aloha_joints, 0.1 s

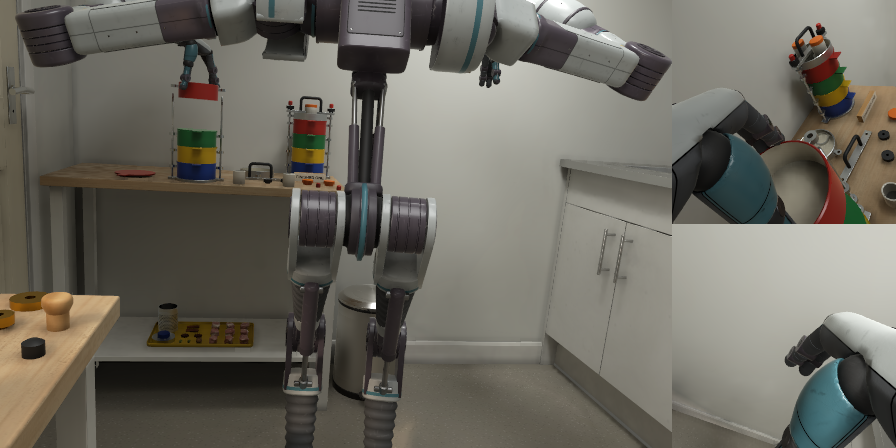R joints 77 73 -26 118 -110 88 -146, 650 -428 1158, 0 0 -100, 100 0 0, 119, tips 21 -14 152, 30 130 154, 6 130 155. L joints -3 74 46 119 95 -68 -11, 550 489 1079, 6 -9 -99, -87 49 -10, 115, tips 21 11 153, 30 -125 155, 6 -126 155. Torso joints 443. Base. Camera -1186 60 1023, 98 -1 -20, 0 -100 7
[-0.057, 1.292, 0.811, 2.076, 1.666, -1.194, -0.184, 0.97, 0.021, 0.011, 0.153, 0.030, -0.125, 0.155, 0.006, -0.126, 0.155, 1.347, 1.281, -0.445, 2.056, -1.914, 1.530, -2.553, 1.00, 0.021, -0.014, 0.152, 0.030, 0.130, 0.154, 0.006, 0.130, 0.155, 0.443, 0.000, 0.000, 0.000]

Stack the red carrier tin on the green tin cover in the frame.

[-0.049, 1.277, 0.813, 2.065, 1.696, -1.192, -0.219, 0.84, 0.021, -0.015, 0.158, 0.028, -0.115, 0.157, 0.008, -0.115, 0.156, 1.347, 1.281, -0.445, 2.056, -1.915, 1.530, -2.553, 1.00, 0.021, -0.014, 0.152, 0.030, 0.130, 0.154, 0.006, 0.130, 0.155, 0.443, 0.000, 0.000, 0.000]
